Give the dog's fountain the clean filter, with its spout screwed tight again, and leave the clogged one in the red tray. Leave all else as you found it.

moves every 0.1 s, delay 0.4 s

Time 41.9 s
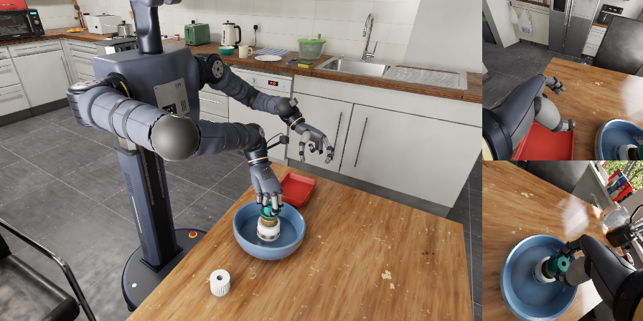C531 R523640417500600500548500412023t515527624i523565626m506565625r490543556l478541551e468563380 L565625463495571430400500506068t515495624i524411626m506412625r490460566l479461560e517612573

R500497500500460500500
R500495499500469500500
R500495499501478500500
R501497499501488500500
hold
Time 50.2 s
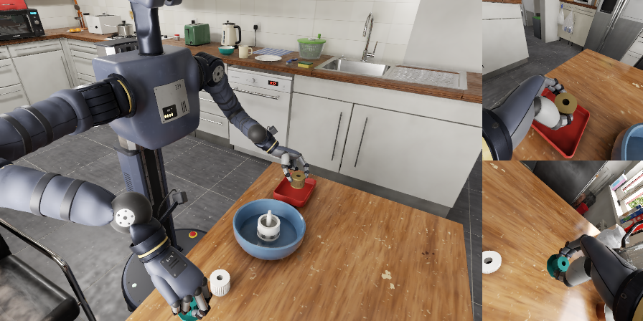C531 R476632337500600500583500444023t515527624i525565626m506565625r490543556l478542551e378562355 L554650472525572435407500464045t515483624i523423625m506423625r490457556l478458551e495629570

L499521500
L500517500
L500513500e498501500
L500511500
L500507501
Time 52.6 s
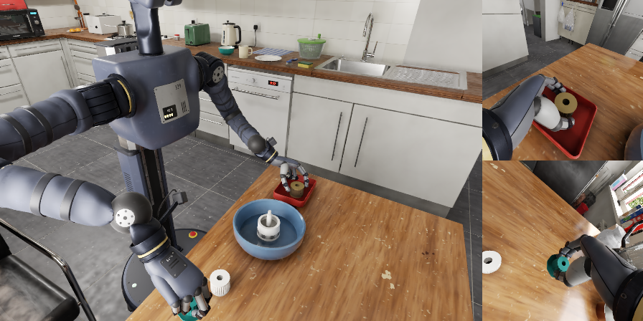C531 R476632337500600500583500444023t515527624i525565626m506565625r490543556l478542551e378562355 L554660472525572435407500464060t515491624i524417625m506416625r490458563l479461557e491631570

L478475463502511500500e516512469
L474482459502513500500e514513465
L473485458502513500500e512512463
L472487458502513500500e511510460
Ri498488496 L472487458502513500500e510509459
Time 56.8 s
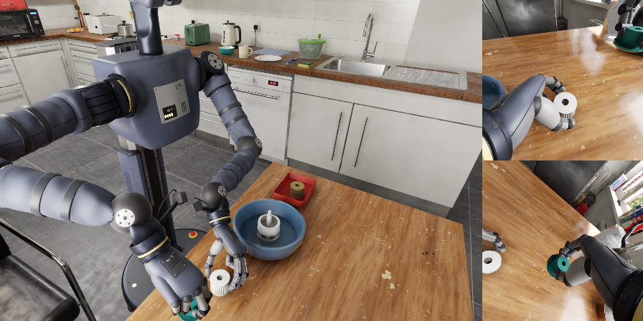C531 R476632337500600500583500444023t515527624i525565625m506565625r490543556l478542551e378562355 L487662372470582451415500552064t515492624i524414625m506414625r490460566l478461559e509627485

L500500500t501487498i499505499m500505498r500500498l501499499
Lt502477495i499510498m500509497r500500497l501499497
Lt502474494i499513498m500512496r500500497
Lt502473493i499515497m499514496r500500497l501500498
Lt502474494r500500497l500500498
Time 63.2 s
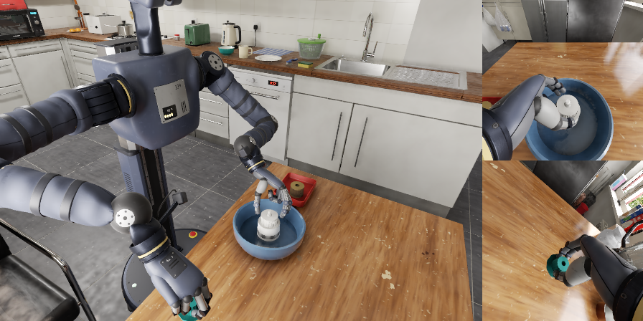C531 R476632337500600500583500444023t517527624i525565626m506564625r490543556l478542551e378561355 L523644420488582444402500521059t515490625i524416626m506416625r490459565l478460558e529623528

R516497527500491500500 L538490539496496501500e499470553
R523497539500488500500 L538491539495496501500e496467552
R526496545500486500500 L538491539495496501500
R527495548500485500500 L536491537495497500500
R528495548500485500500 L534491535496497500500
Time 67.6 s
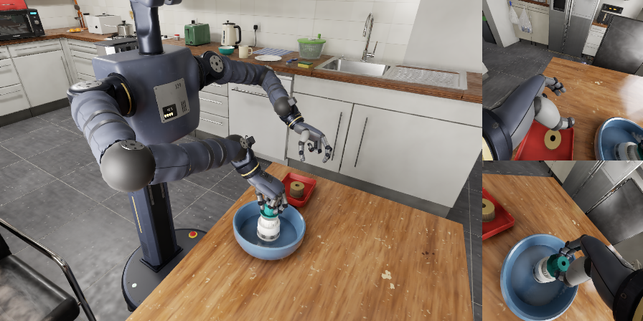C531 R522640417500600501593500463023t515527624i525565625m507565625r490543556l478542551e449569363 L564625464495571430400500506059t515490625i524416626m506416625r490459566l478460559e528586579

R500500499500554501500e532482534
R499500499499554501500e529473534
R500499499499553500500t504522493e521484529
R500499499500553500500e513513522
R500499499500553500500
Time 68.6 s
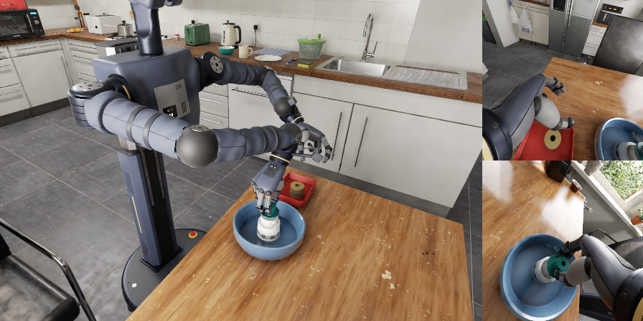C531 R522640417500600500430500429023t515527624i525565625m507565625r490543556l478542551e476575393 L564625464495571430400500506059t515490625i524416626m506416625r490459566l478460559e528587579

R499499499500554500500e490496481
R499499499500554500500
R499499499500553499500
R499499499500553499500
R499499499500554499500
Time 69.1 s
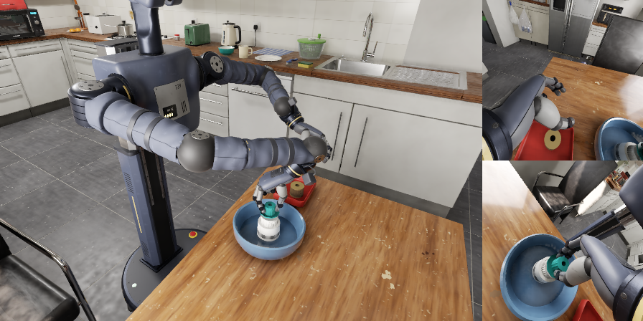C531 R522640417500600500402500519023t515527624i525565625m507565625r490543556l478542551e476579394 L564625464495571430400499506059t515490625i524416626m506416625r490459566l478460559e528586579

R499499499500554499500
R499499499501553499500t506522493
R499498499501553499500
R499498499500550499500
R499498500500544498500
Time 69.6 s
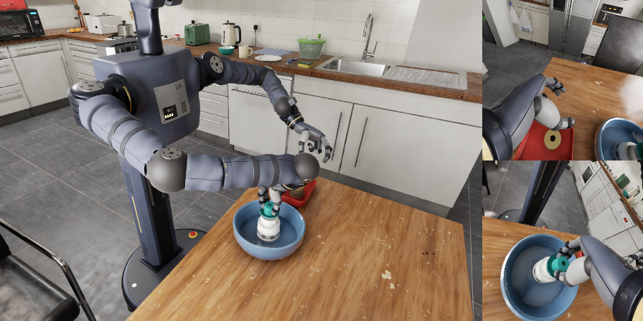C531 R523640417499600499462501592023t514527624i525565625m507565625r490543556l478542551e464580377 L564625464495571430400499506059t515490625i524416626m506416625r490459566l478460559e528586579

R499498500500527498500
hold
R499498500500501499500
hold
Rt503516495i498490497m499493497
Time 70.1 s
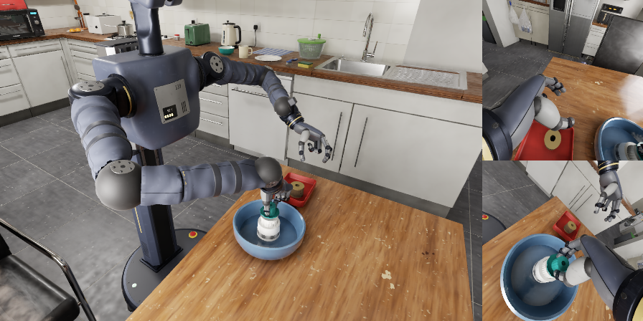C531 R523640417499600500547500588023t515528624i525565626m507565626r490543556l478542551e445579362 L564625464495571430400500506059t515490625i524416626m506416625r490459566l478460559e528586579

R499498500500497500500t501505499i499497499m500497499
R499498500500492500500t500499500i500501500m500501500
R499498500500480500500t500498500i500502500m500502500
R499499500499468500500t500497500i500502500m500503500
R499500500499457500500t500496500i500503500m500503500
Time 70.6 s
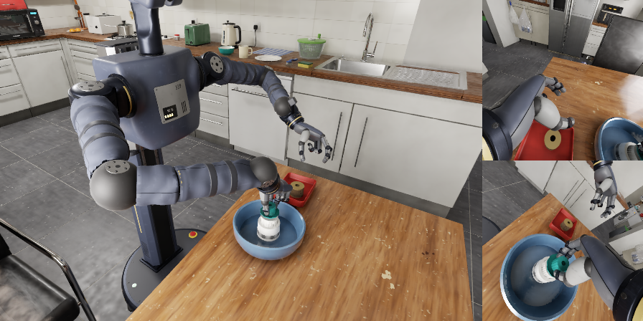C531 R523640417500600500549500587023t516527624i525566626m506566626r490543556l478542551e443578361 L564625464495571430400499506059t515490625i524416626m506416625r490459566l478460559e528586579

R500501500500449500500
R501500501500446500500
R500500501500445500500r500498504l500499504
R500500500499445500500i499500500r500499504l500499503
R500500500499446500500t499501500m500500499r500498507l501498505
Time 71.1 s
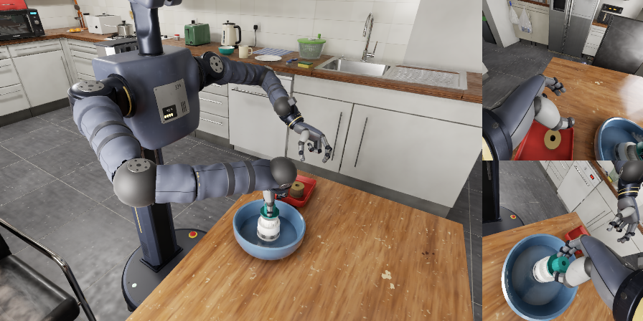C531 R522640417500600500497500600032t516523624i525570626m506570626r490543556l478542551e451580366 L564625464495571430400500506059t515490625i524416626m506416625r490459566l478460559e528586579

R500500500499446500500l500500503
R500500500499446500500r499500503l500500503
R500500500498445500500r500500502l500500503
R500500499498445500500r500500502l500500502
R500500499499445500500l501500501
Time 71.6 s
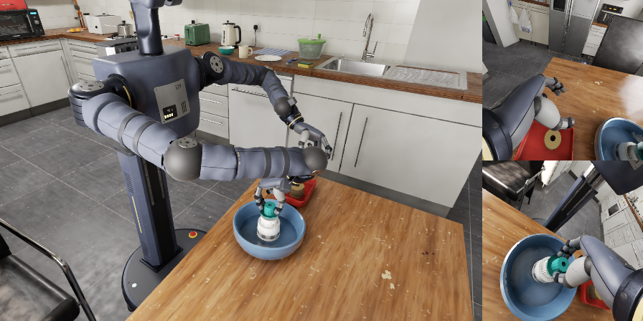C531 R522640417501600501420500560034t516522624i524571626m506570626r490541560l478540554e471579385 L564625464495571430400500506059t515490625i524416626m506416625r490459566l478460559e528587579

R500500499499446500500r500500501l501500501e501494500
R500500500499446500500e494500491
R500500500500446499500r500500501l500499501e492497485
R500500500500446499500
R500500500499446500500
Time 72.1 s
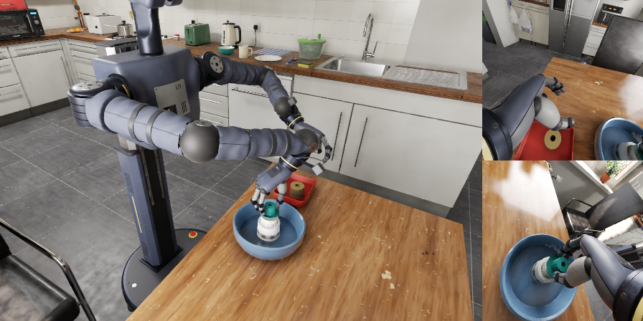C531 R522640417500600501411500455033t515523624i524571626m506570625r490540565l478540559e478573395 L564625464495571430400500506059t515490625i524416626m506416625r490459566l478460559e528586579

R500499500499446500500
R499500500500446500500
R499500499500446500500
R499500499500447500500
R500499500501447500500
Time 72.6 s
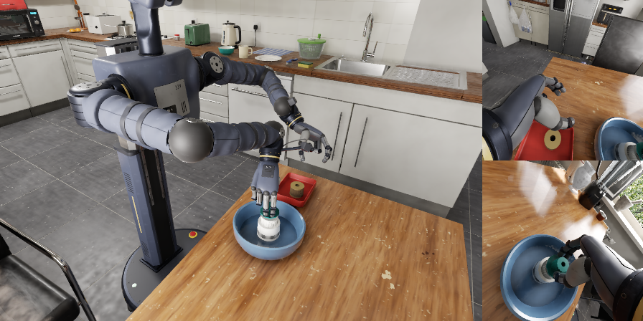C531 R523640417500600500490500400033t515523624i524571626m506570625r490540566l478539560e474569388 L564625464495571430400500506059t515490625i524416626m506416625r490459566l478460559e528586579

R500499500501446500500
R500500500500446500500
R500500499500447500500
R500500499501450500500
R500500499501456500500
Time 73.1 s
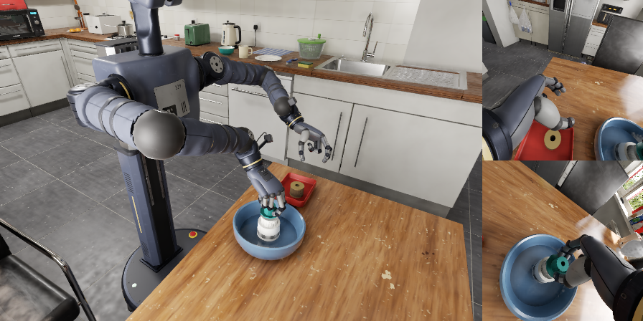C531 R522640417500600500579500438033t515523624i524571626m506570625r490540566l478539560e462558374 L564625464495571430400500506059t515490625i524416626m506416625r490459566l478460559e528586579

R501499499501474499500
hold
R501500499501499500500
hold
hold
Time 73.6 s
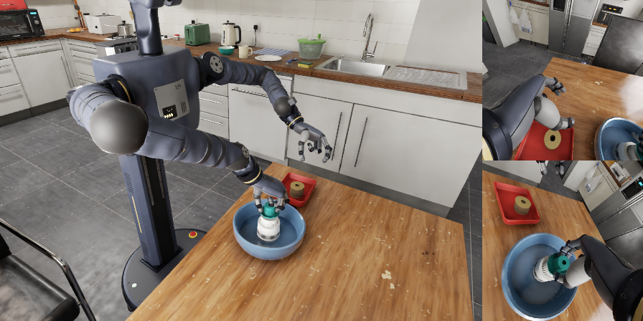C531 R522640417500600499597500522033t515523624i524571626m506570625r490540566l478539560e449550365 L564625464495571430400500506059t515490625i524416626m506416625r490459566l478460559e528586579

R501500500500501500500t500504500i500494499m500496500
R501500500500502500500t500505500i500493499
R500500500500504500500t500505500i500494500m500496500
R500500500500506500500t500499500i500501500m500496500
R500500500500511500500t501499500m500496500
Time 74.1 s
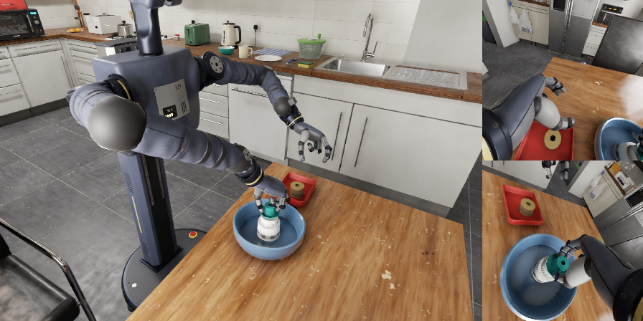C531 R522640417500600500597500525033t515523624i524571626m506570625r490540566l478539560e448548365 L564625464495571430400500506059t515490625i524416626m506416625r490459566l478460559e528586579

R499500500500518500500t501506499i499496499m500499500e503509500
R499500500500528500500t502514497i499492499m500497498r500500497l501500498
R500500501500538500500t502520495i499489498m500493497
R501500501500546500500t503521494i498489497m499491496r500500497l501500497
R501500500500550500500t504522494i498489497m499490497r500500497l501500497e531512523
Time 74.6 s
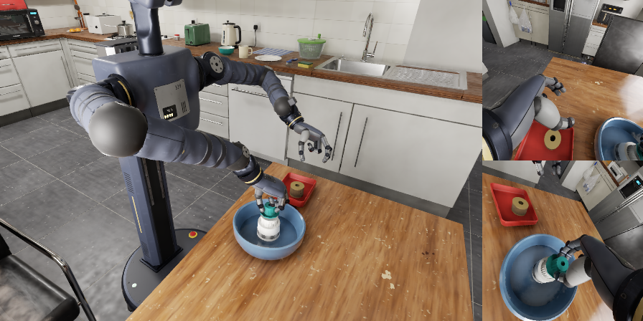C531 R523640417500600500599500512027t514525625i524568625m506565626r490540566l478539560e448551364 L564625464495571430400500506059t515490625i524416626m506416625r490459566l478460559e528586579

R501500500500552500500i498489497r500500497
R501500500499552501500m500492497r500500497l500500498
R501500500499553501500t505522493r500500497l500500498
R501500500499553501500
R501500500500553501500r500501497l500501498
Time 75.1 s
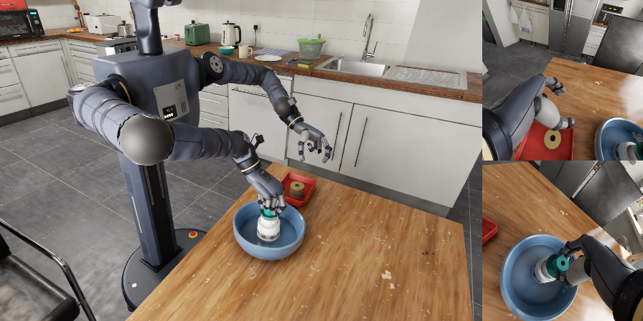C531 R522640417501600501579500439023t513527625i524565626m506564625r490540562l479539556e458558370 L564625464495571430400500506059t515490625i524416626m506416625r490459566l478460559e528586579

R501500500500552500500e520504528
R502500500500552500500e515513525 Le501497500
R502500499500553500500r499501499l500501499e510526519
R501500498500553501500
R501500499500553501500e505511514
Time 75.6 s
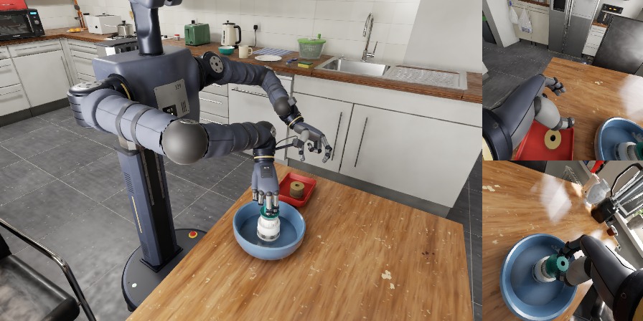C531 R522640417500600501495501400023t513527624i524565626m506565625r491541558l479540553e472568385 L564625464495571430400500506059t515490625i524416626m506416625r490459566l478460559e528586579

R501500499500553500500t507522494r500501499l500501499e503504509
R501500498500553499500
R500500498501553499500
R500500498501553500500
R500500498501553500500e489502481
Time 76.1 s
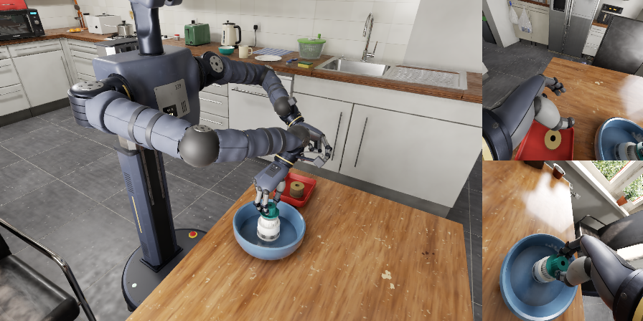C531 R523640418500600500415499447023t513527624i524565626m506565625r490542557l478541552e477576395 L564625464495571430400500506059t515490625i524416626m506416625r490459566l478460559e528586579

R500500498500553500500
R500500498500553499500
R500500498501553499500
R499500499501553499500
R499500499501553499500
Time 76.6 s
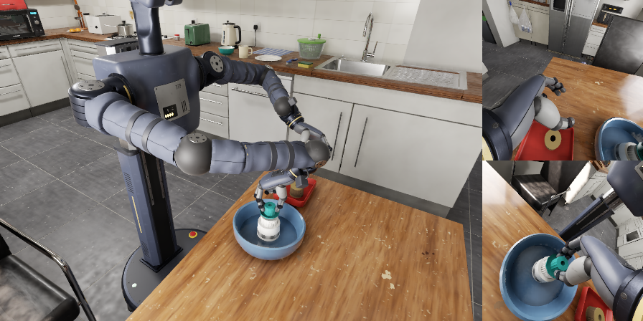C531 R523640418500600499408500540023t514527625i524565626m506565625r490542556l478542551e475579392 L564625464495571430400500506059t515490625i524416626m506416625r490459566l478460559e528586579

R499500499501553499500
R499500499501553499500
R499500500501551499500t505521493i498488496r500501500
R499500500501544499500
R499500501501527499500
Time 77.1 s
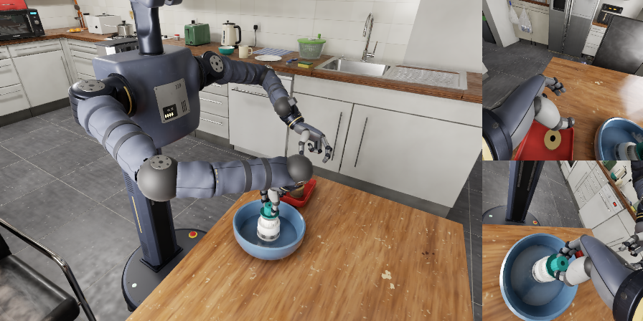C531 R523640417500600499480501598023t514527625i524565626m506565625r490542556l478542551e460583374 L564625464495571430400499506059t515490625i524416626m506416625r490459566l478460559e528586579

R499500501501510499500
hold
hold
R500499501500497500500t504516496i499491498m500494498
R500500501500492500500t502506499i499497499m500498499
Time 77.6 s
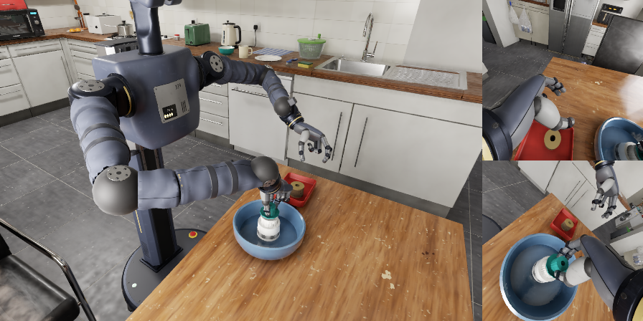C531 R523640417500600500549500587023t514527624i524565625m506565625r490543556l478542551e443581362 L564625464495571430400500506059t515490625i524416626m506416625r490459566l478460559e528586579

R500500501500480500500t500499500i500501500m500501500
R499500501500468500500t499498500i500502500m500502500
R500500501500457500500t499497500i500503500m500504500
R501500500500449499500t499496500i500504500m500504500
R501500500500446500500
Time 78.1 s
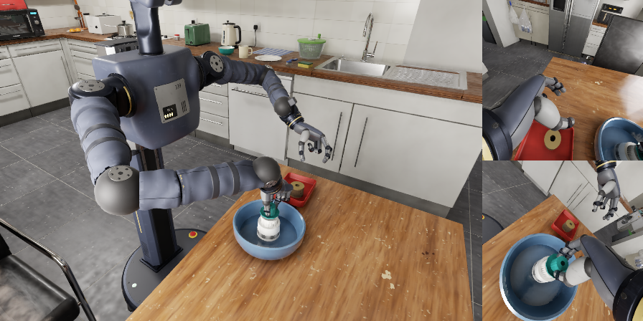C531 R523640417500600500542500591024t515526625i524566626m506565625r490543556l478542551e444582362 L564625464495571430400500506059t515490625i524416626m506416625r490459566l478460559e528586579

R500499500500446500500t500499500i500501500r500498502l500499502
R500499500500446500500t501500500r500497504l500499503
R500500500499445500500t501501500r500498506l501498506
R500499500499445500500l500499504
R500499500499446500500l500500503
